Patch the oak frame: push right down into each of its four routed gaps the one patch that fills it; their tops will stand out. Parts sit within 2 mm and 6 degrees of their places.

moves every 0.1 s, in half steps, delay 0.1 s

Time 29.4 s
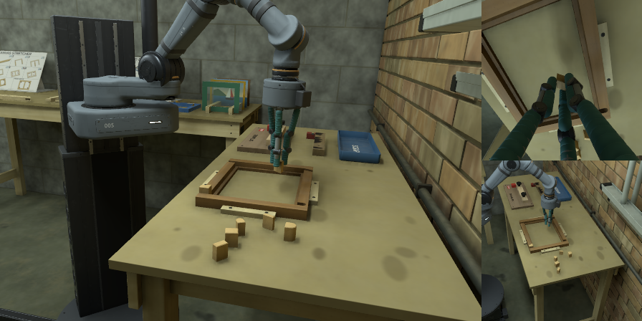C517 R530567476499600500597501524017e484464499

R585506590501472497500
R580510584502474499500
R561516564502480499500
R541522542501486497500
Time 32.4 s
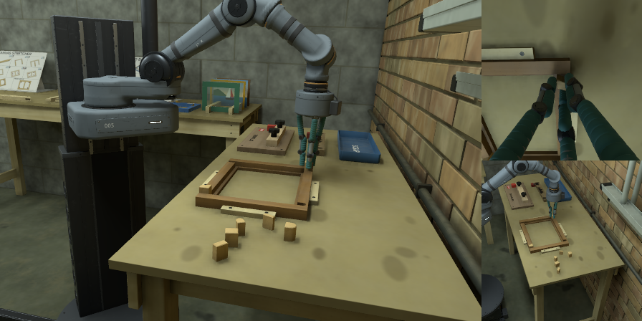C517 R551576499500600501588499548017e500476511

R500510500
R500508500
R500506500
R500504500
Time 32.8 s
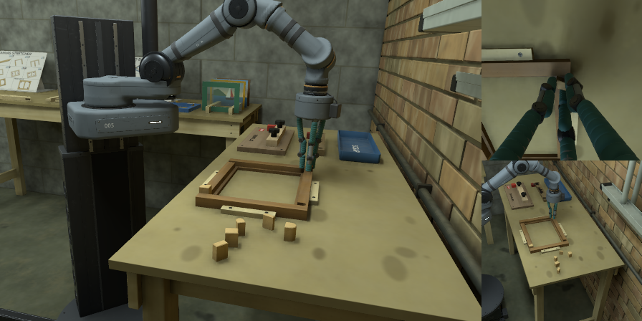C517 R551578499500600501588499548017e501477511

hold
hold
R500504500500500500510
R500502500500500500508
hold
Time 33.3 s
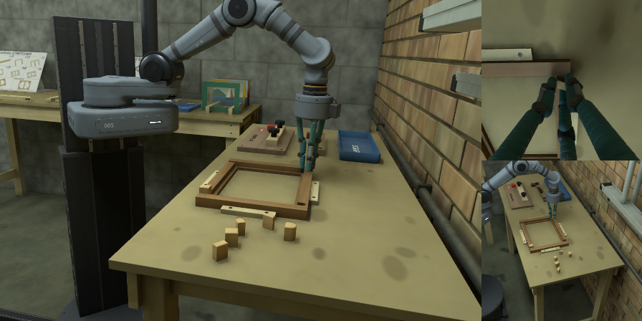C517 R551578499501600501588499548022e501477511

hold
hold
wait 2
R500494500500500500509
R500486500
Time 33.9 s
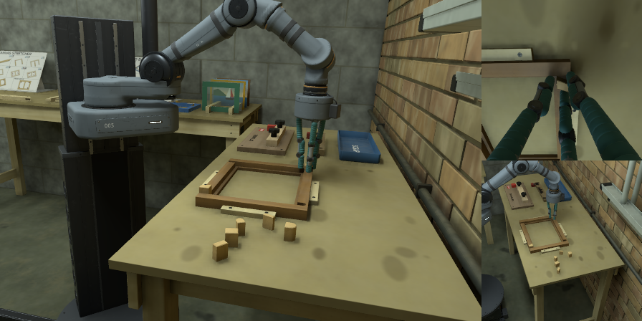C517 R551578499500600501588499548026e501477511

R499474498
R495466493498500496500
R485468474497498488500
R472476453495494483500
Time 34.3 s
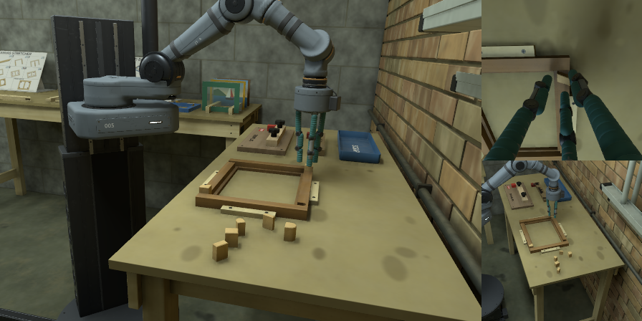C517 R550572496505600500587496548035e496471511

R457484427493490477500
R446490410489490472500
R440490397484490472500
R439492395482488477500
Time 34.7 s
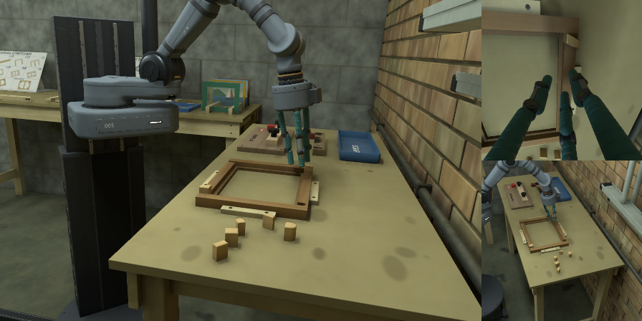C517 R541569481522597494583485554035e485462507

R439496395481488486500
R441498393482490494500
R441498393486490502500
R441500393488490507500e479502448
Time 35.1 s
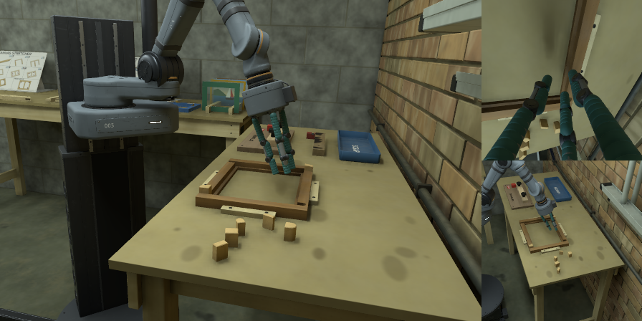C517 R528568458532593483576485563035e473457497

R441502394491490510500
R443504394495490515500
R442506392503490523500
R444508391509490527500
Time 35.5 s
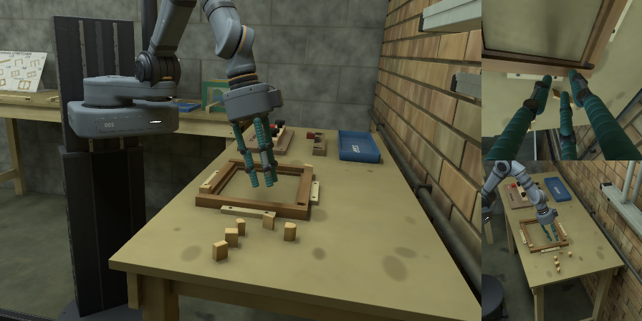C517 R516568434525595481572495569035e469458484

R448510400513490527500
R456512414517490525500
R469514439517494521500
R483516464515498515500
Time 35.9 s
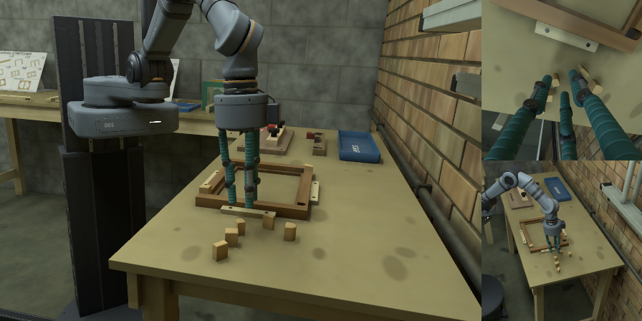C517 R505570414506600494567501575035e470467463

R497512486510498509500
R501506497
R501502502500500500500
hold
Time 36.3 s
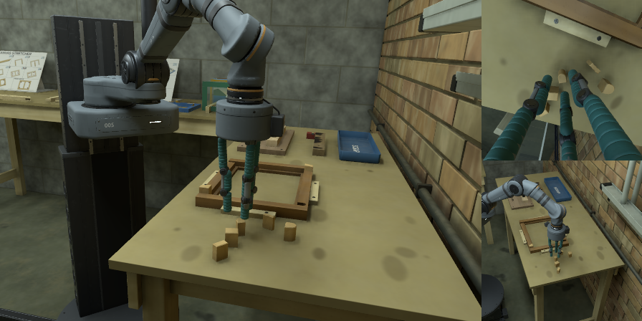C517 R504573411500600500566499575035e472475454

hold
hold
R502504499500502500500
R502512499500504500500
R504526498500506500500
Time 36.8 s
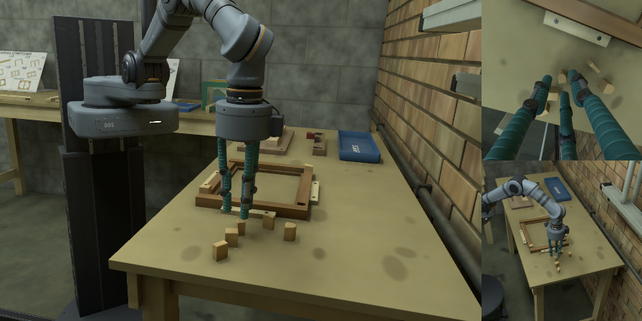C517 R504573411501600500566500575035e472475454

R504534498500506500492
R502528499
R500516500
R500506500500500500500
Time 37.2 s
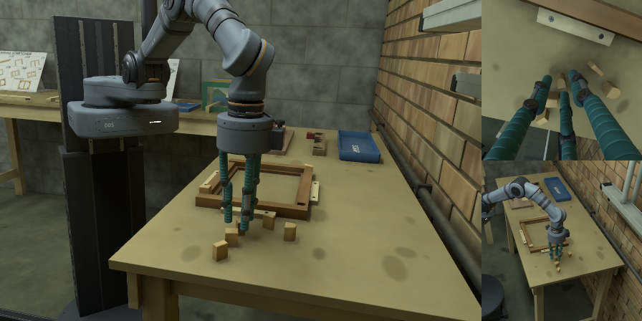C517 R504579411500600500569500572035e473478453

hold
hold
R500500500500500500474
hold
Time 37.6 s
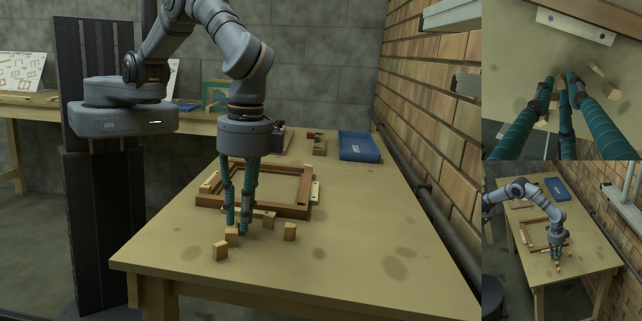C517 R504580411500600500569500572027e473478453

hold
hold
hold
hold
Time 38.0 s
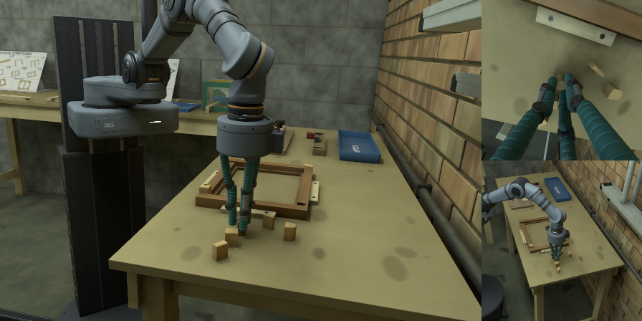C517 R504580411500600500569500572017e473478453

hold
hold
R500494500
R500486500
R500466500
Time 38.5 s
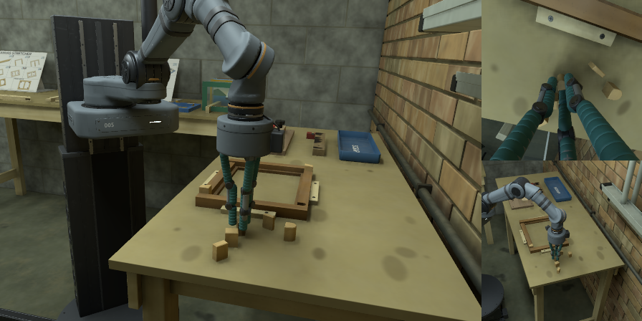C517 R504579411500600500569499572017e473478453

R500452500
R503450503500506500500
R509458507500518500500
R519476516501534502500
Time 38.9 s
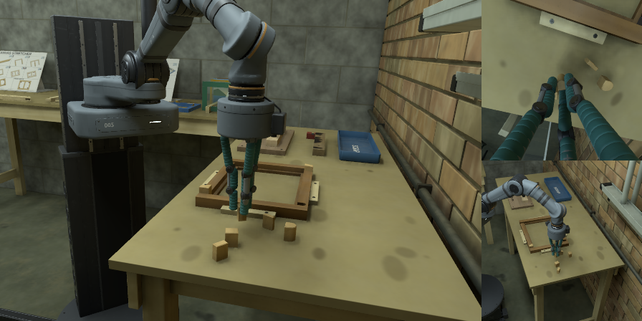C517 R505569411501600500571500570017e472474456

R531490522501550502500
R538498530500564500500
R541500531497572499500
R542500533498574501500
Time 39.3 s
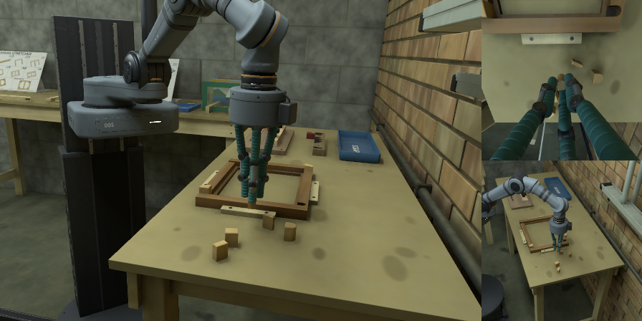C517 R511567416500600501591500542017e475474459

R542500534500574500500
R542502533499574498500
R542500533497574499500
R542498534497576499500
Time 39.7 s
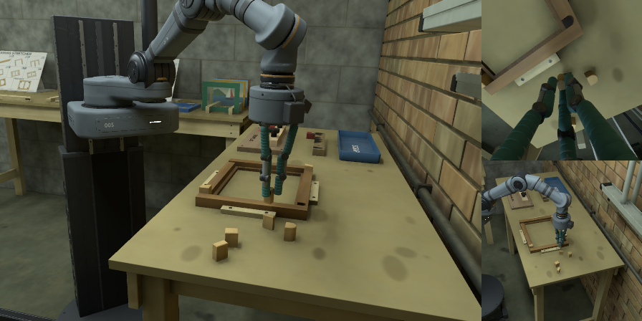C517 R520567423501600500599499488017e481476464

R544500534499576498500
R543502532500574500500e528522525
R541502531500574500500e528524525
R540504533499572498500e528522525
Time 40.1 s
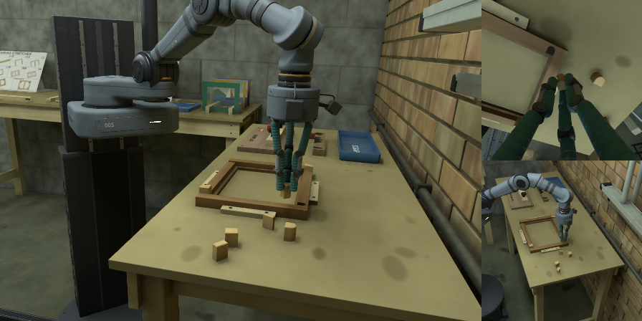C517 R530567431501600499573499431016e488481471

R536508530499566498500
R528516521499550498500
R518524512500534500500
R509520507500518500500
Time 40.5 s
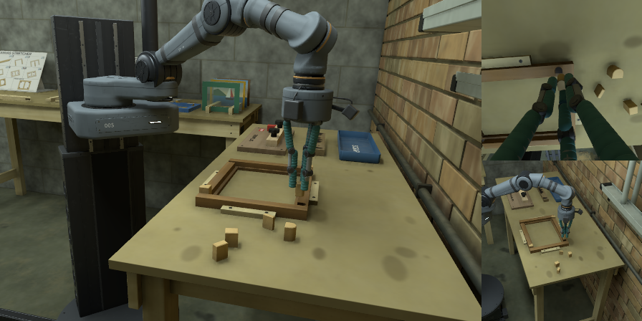C517 R536569437501600499540499408016e492484475

R503512503
hold
hold
hold
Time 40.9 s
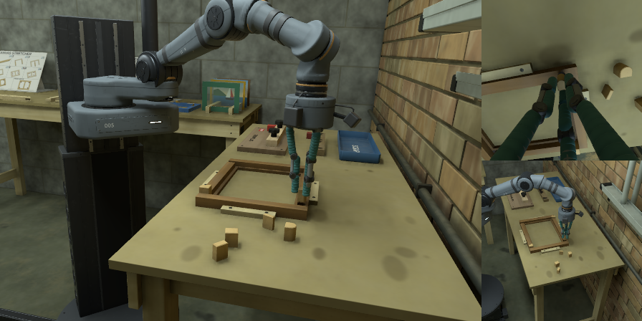C517 R538572437501600499532499405016e493486475

R500502500
hold
R500502500500502500500
R500504500
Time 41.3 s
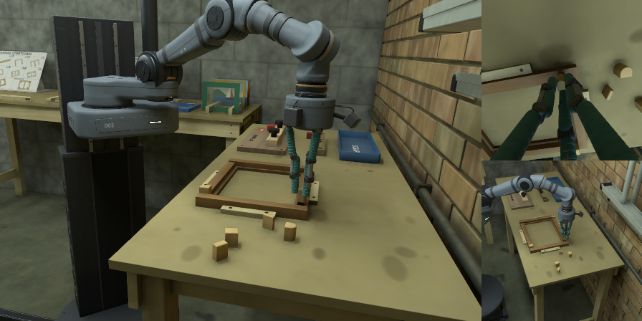C517 R538572437501600499532499405016e493486475

R500506500
R498508501
R499508498
R500508500
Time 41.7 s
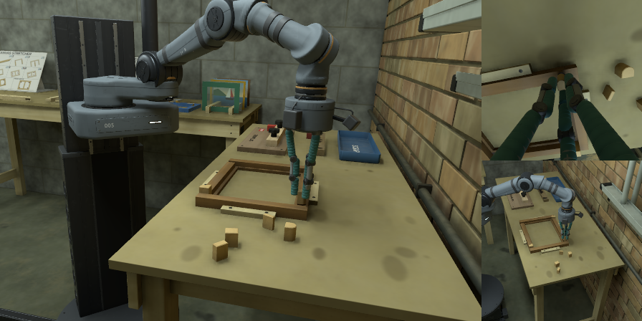C517 R538574437501600499532499405016e493486475

R502508499
R502510499
R502510499
R500510500
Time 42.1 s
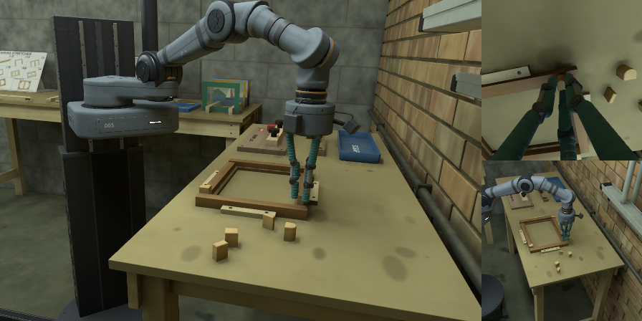C517 R538576437501600499532499405016e494487475

R500510500
R500510500
R500508500
R500506500
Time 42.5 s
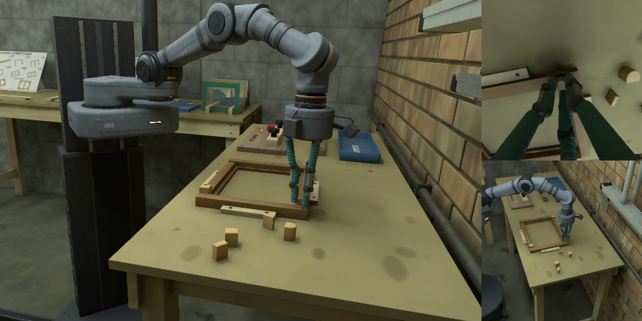C517 R538578437501600499532498405017e494488475

hold
hold
R500504500500500500510
R500502500500500500508
hold
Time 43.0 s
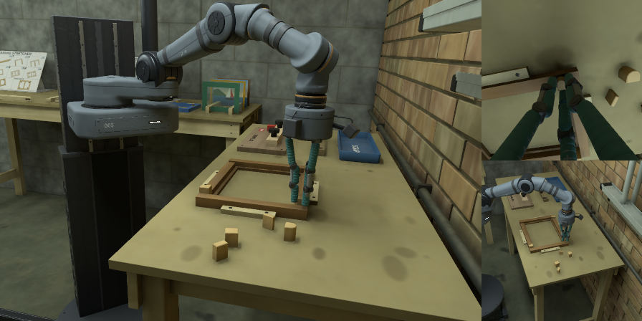C517 R538578437501600499532498405018e494488475

hold
hold
hold
R500494500500500500508
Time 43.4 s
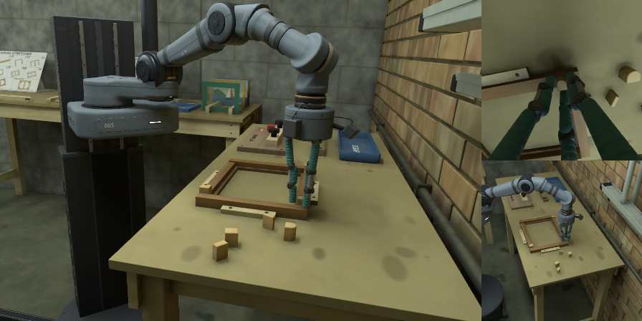C517 R538578437501600499532498405025e494488475

R500488500
R497476499499500498500
R492466492495500493500
R481468480487502479500
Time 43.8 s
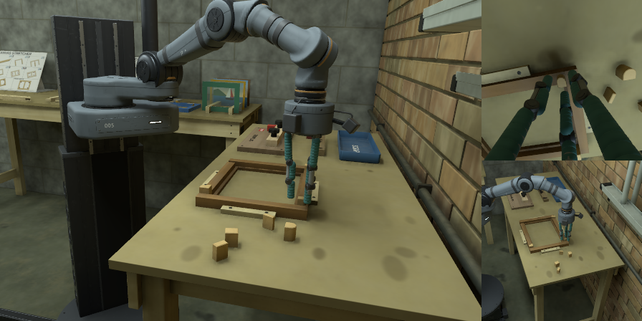C517 R538574437502600498532497405033e493486475

R467474466479504465500
R449478450471506460500
R437482437466508460500
R427488422469510467500
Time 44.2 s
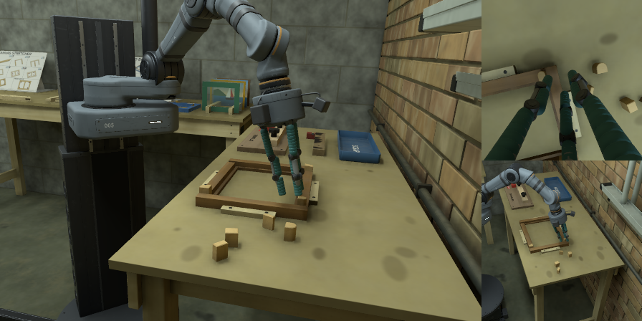C517 R529569428527594480525474407033e480474483

R416492407475512482500
R413496400485514495500
R415502399499512507500e471516445
R424506404511510517500
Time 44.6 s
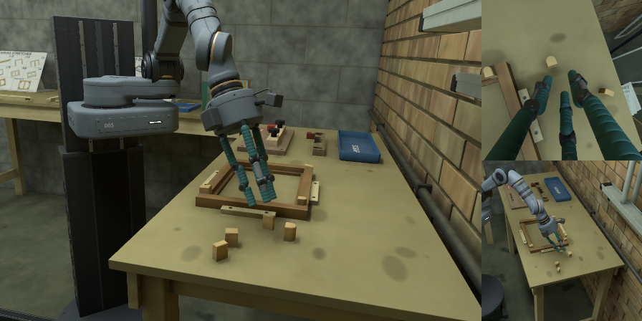C517 R509567406533587464513458410033e465472478

R438514417529510527500
R447518429538508534500
R461520447539506532500
R474520468537504528500e514584382
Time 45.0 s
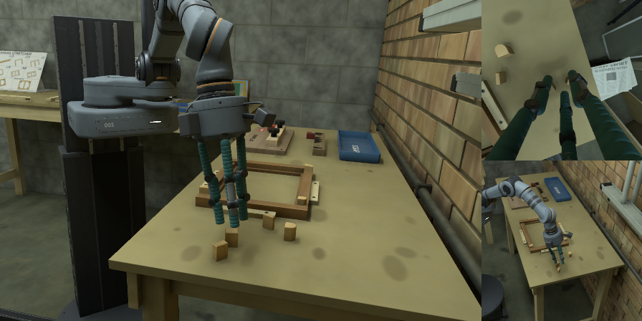C517 R499570392513598483514481403033e466478459

R488516486527502519500
R497510497512502508500
R502502504505500502500
hold
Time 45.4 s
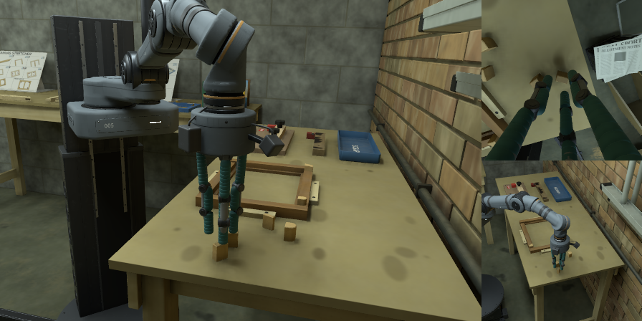C517 R496573389501600500514500401033e468492441

R502500499
hold
hold
hold
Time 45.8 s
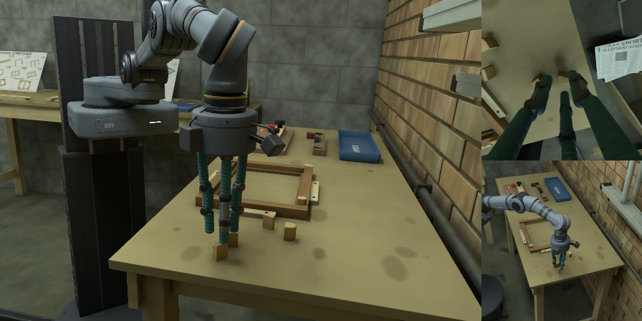C517 R496573389501600500514500401033e468492441

R500506500
R500512500498500501500
R500524500
R503532501497498499492
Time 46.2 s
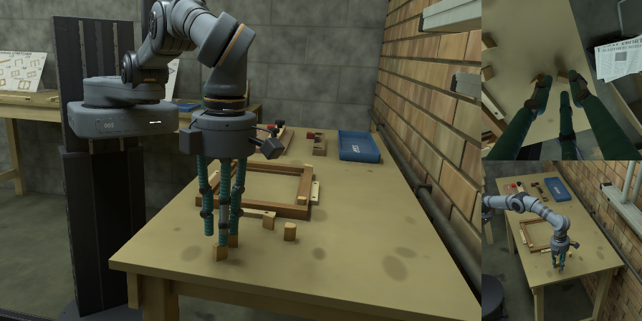C517 R496575389501600499514499401033e469492441

R500528500
R500516500500500500500
R500506500
hold
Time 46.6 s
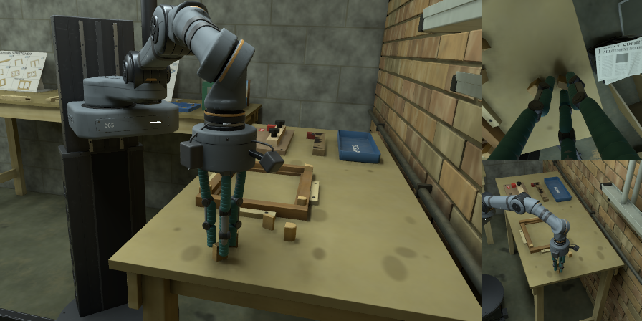C517 R497580389501600499514499401025e469494441

hold
R500500500500500500475
hold
hold
hold
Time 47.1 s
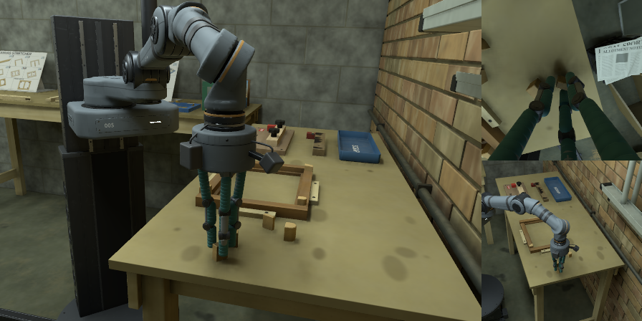C517 R496580389501600499514499401020e469494441

hold
hold
hold
hold
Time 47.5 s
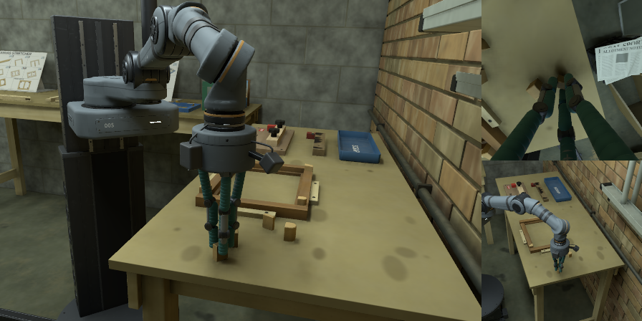C517 R496580389501600499514499401015e469494441

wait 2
R500494500
R500484500
R500466500
R502452504
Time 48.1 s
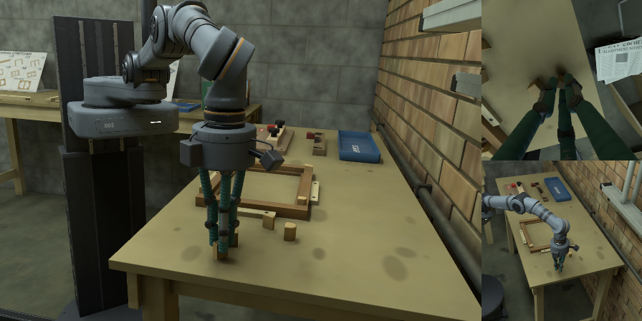C517 R496578389501600499514499401015e469492441

R500450515500494500500
R498458531500484500500
R500476563500466500500
R502490594501450502500
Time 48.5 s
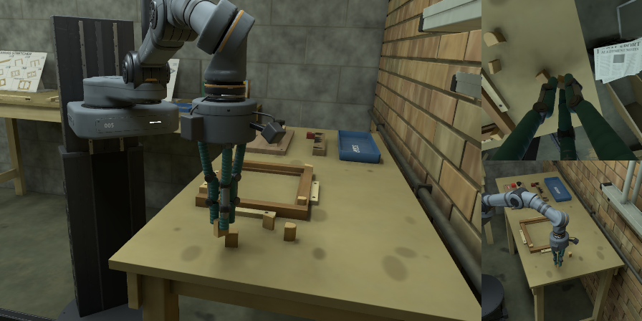C517 R496569392502600499520498402015e468486445

R502496620501440502500
R498498633501432502500
R497500640502428504500
R500502641502428504500
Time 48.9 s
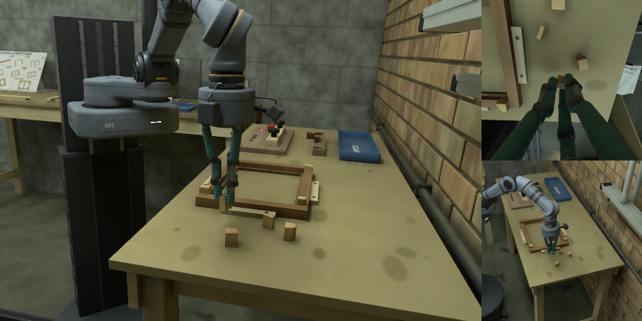C517 R497567416503600498559497419015e469471465

R501502638502430504500
R499500639503428503500
R499500639503428503500
R499500639501428502500
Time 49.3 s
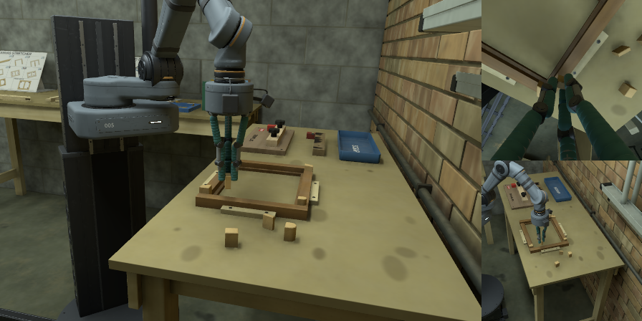C517 R497567446502600498592498462015e468460487

R501502640501428502500
R501500638503428503500
R500500636503428503500
R499502634503430501500
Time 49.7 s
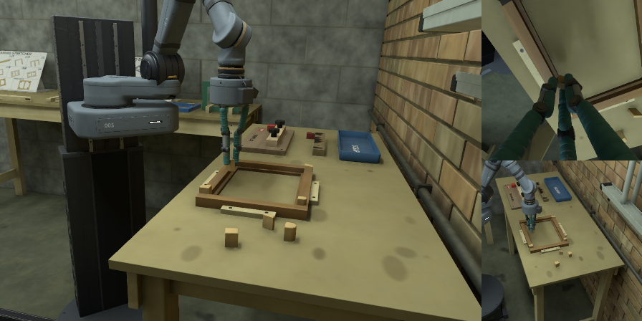C517 R497567480501600499597499522015e464452512

R500504630503434501500
R499508619503438501500
R501518591503452501500
R501524560502470499500
